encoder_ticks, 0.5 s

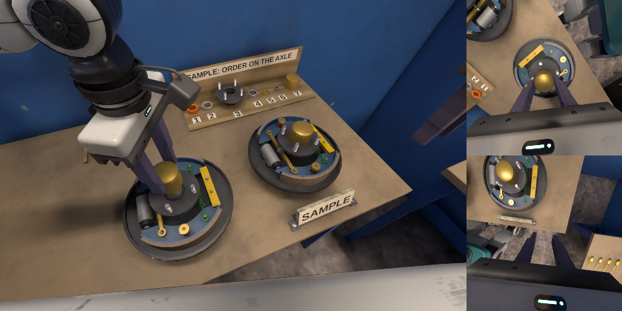R joints 122 79 -101 115 104 -106 21, 360 -380 238, 0 0 -100, 30 -96 0, 41. L joints 105 36 -91 122 104 -90 -17, 344 108 186, 0 0 -100, -97 23 0, 51. Torso joints 368. Base. Head -4 54. Camera 143 -5 507, 58 -4 -81, -7 -100 0
3433,2941,900,3356,3236,847,2283,41,3242,2456,1010,3435,3236,1025,1852,51,368,0,0,2048,2000,2666

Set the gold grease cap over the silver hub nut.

3433,2941,900,3356,3236,847,2283,41,3216,2456,982,3446,3195,1052,1858,41,368,0,0,2048,2000,2665
